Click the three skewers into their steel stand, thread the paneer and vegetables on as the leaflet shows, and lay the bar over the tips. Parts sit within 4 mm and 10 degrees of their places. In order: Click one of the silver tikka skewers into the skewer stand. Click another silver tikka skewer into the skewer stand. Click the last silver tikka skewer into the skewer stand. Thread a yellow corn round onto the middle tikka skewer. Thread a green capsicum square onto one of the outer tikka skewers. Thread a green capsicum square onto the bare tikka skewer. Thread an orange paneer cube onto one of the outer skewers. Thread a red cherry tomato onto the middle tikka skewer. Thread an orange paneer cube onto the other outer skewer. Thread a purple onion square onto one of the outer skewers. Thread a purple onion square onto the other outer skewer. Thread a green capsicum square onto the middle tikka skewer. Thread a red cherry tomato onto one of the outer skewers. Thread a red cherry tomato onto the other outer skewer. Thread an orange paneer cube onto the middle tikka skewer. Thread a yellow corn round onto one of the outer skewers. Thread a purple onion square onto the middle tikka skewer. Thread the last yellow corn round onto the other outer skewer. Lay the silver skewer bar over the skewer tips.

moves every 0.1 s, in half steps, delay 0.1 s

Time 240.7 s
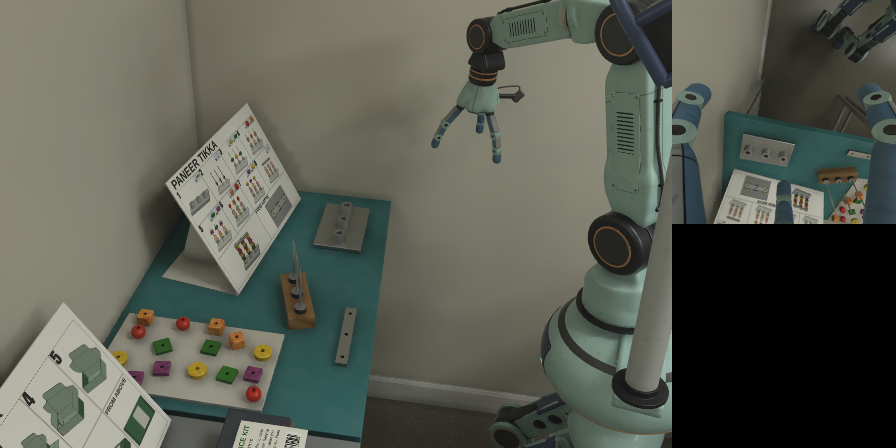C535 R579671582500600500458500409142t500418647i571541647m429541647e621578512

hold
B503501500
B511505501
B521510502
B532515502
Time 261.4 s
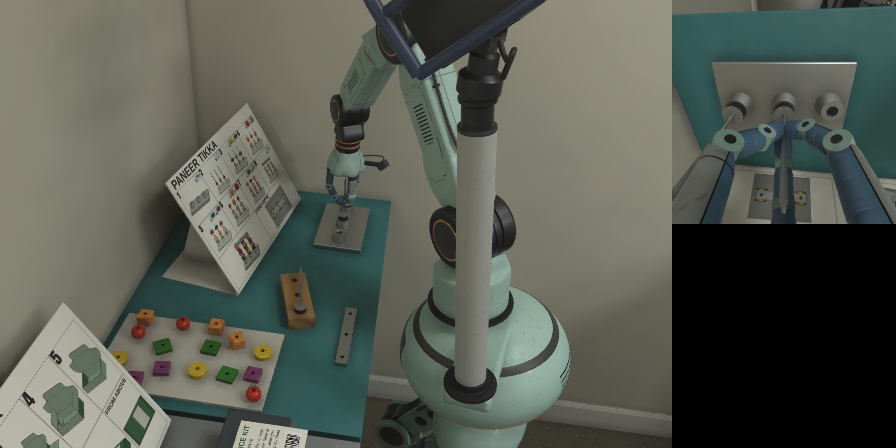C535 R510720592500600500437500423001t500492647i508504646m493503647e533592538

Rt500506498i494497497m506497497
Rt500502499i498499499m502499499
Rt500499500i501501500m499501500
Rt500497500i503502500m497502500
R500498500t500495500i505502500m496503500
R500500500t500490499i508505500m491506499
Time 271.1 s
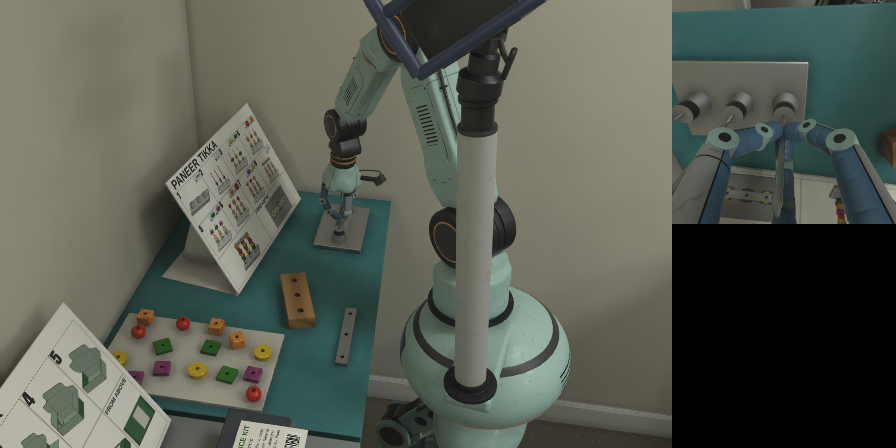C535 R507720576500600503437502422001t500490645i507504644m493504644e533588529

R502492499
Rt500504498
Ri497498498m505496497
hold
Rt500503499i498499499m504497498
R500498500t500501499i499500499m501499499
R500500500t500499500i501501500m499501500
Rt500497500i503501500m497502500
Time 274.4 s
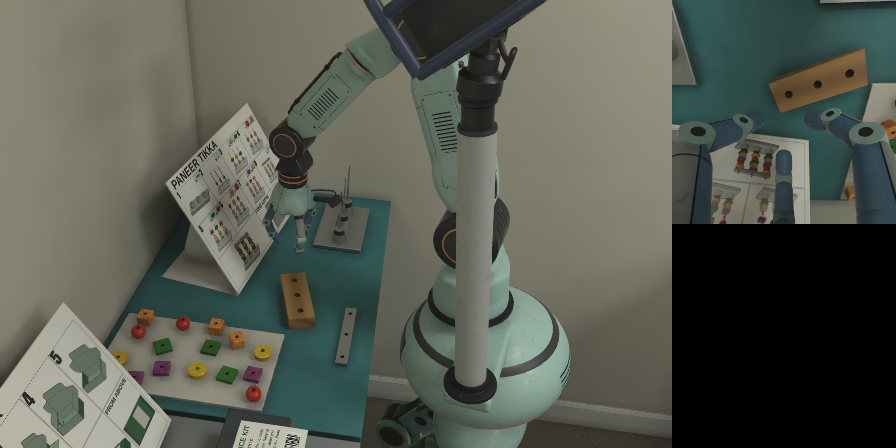C535 R479708530501600502437502423046t500469646i527515646m473515647e534581507

R446532411
R445532412497500502500
R446530414
R445530412
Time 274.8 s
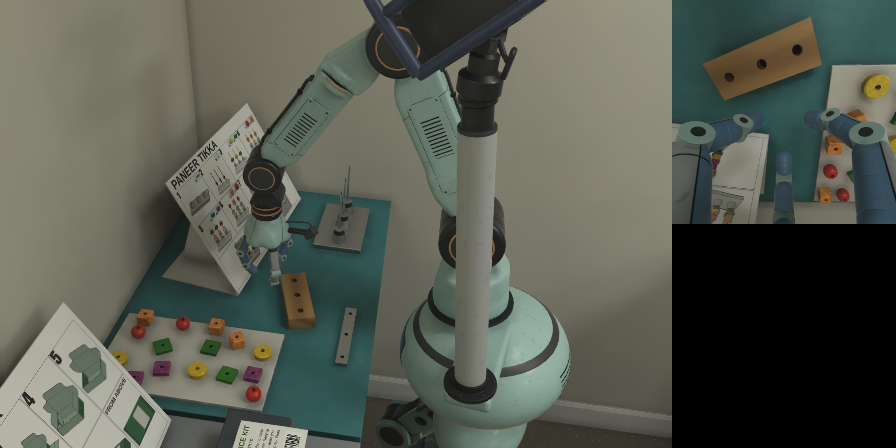C535 R468715511500600502437502423046t500469646i527515646m473515647e523585503

R445528409
R446528411
R446526411
R446526411496500500500
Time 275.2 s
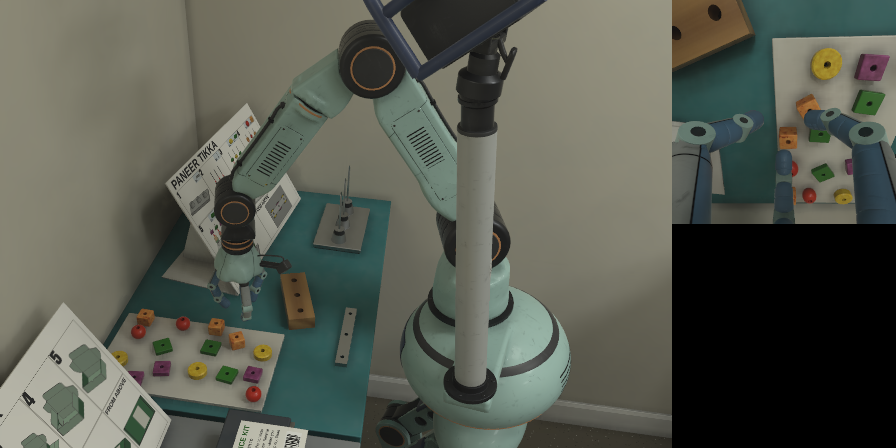C535 R456721491500600502437502423046t500469646i527515646m473515647e512591496

R446524414
R448522417
R459516431
R471512450
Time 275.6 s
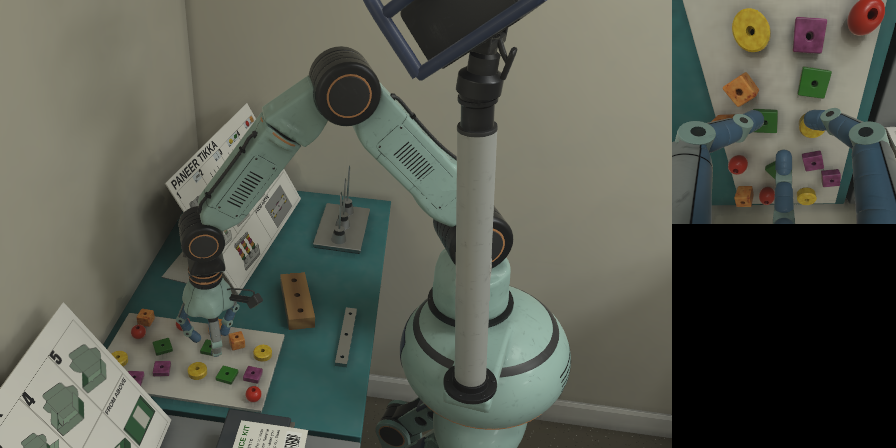C535 R444726472501600501437501423046t500469646i527515646m473515647e502600487

R481508470
R490504485
R497502495
hold
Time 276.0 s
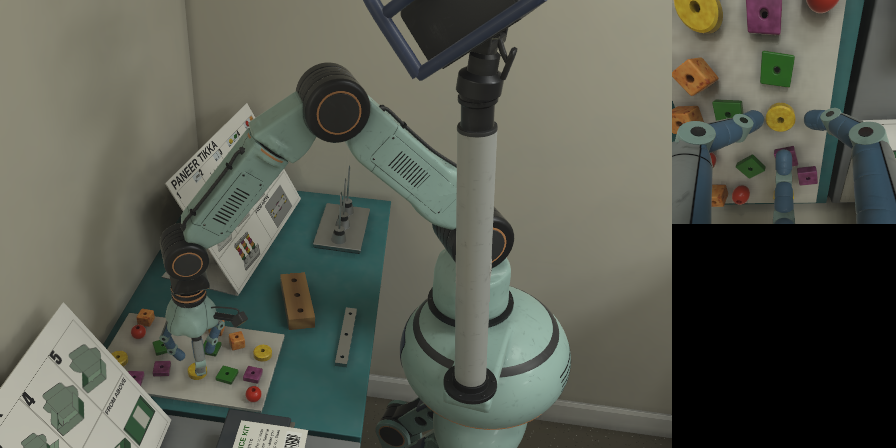C535 R440728464500600500437501423046t500469646i527515646m473515647e498603483

hold
R499502506
R496504509
R496512509
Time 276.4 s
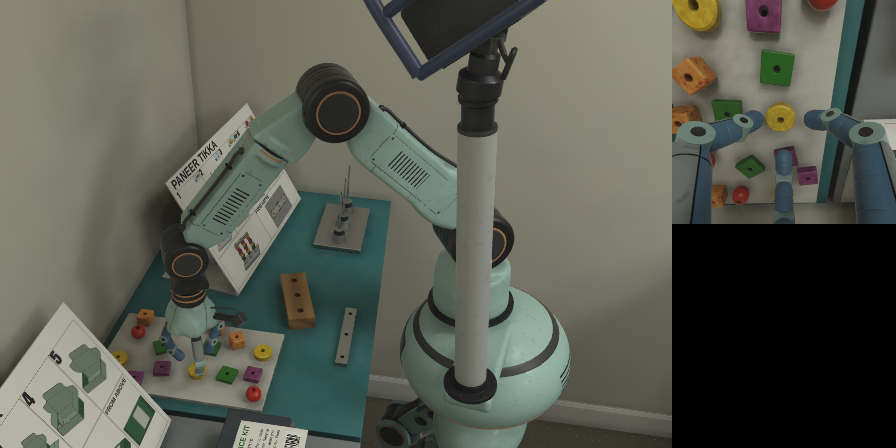C535 R440728465500600500437500423046t500469646i527515646m473515647e498603484

R498522504
R500530500
R500532500
R500524500
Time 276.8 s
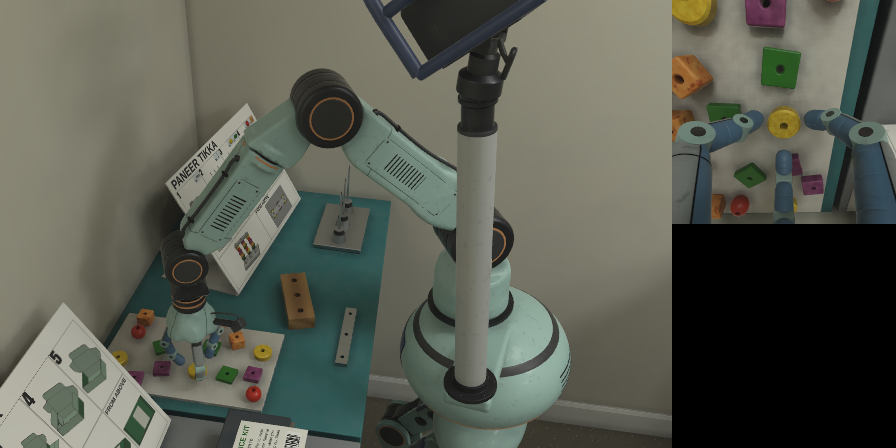C535 R439734466500600500437500423046t500469646i527515646m473515647e496606484

R500514500
R500508500
hold
hold
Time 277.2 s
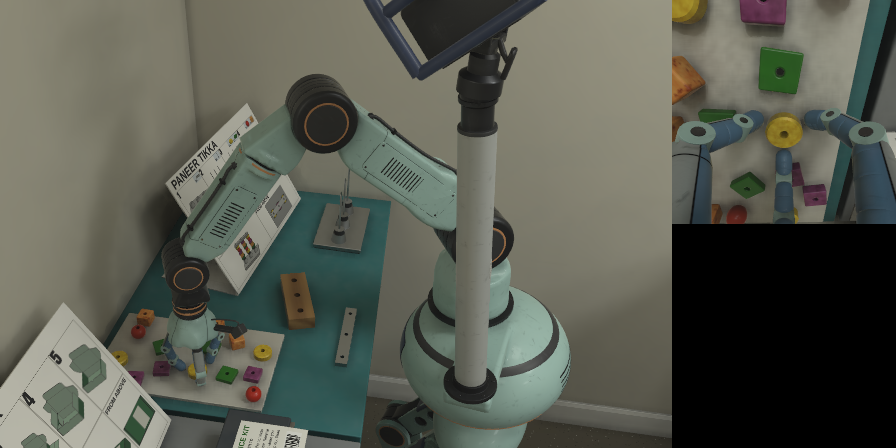C535 R439737466500600500437500423046t500469646i527515646m473515647e494608483

Rt500505500i496498500m504498500
hold
Rt500505500i496498500m504498500
Rt500505500i496498500m504498500
Rt500505500i496498500m504498500
